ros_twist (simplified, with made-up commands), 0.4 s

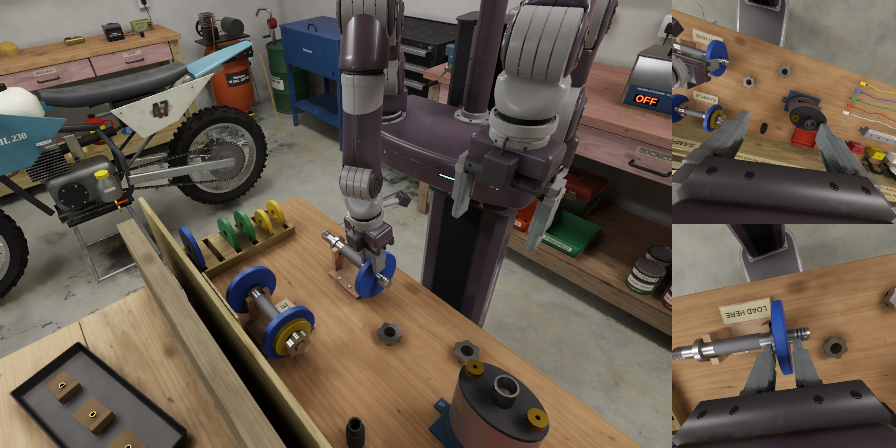R 312 7 959, -15 1 -99, 10 99 0, 26. L 352 253 1221, 0 0 -100, 0 100 0, 94. Base. Camera 785 401 1554, -54 -57 -62, -70 71 -5

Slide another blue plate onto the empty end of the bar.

right_twist: {linear: {x: 0.005, y: -0.001, z: 0.046}, angular: {x: 0.00, y: 0.00, z: 0.00}}
right_gripper: {position: 0.026}
left_twist: {linear: {x: 0.001, y: 0.000, z: 0.000}, angular: {x: 0.00, y: 0.00, z: 0.00}}
left_gripper: {position: 0.094}
cmd_vel: {linear: {x: 0.000, y: 0.000}, angular: {z: 0.000}}
